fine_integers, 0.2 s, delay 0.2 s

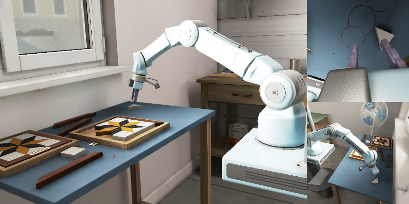R 746 -117 841, 17 17 -97, 70 -71 0, 50. Camera -136 1040 1146, 54 -81 -22, -84 -55 -4
74579,-11711,84135,-28010,-11521,-3408,4952

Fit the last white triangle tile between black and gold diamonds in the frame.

77583,-16029,82696,-26111,-14153,-4156,4952
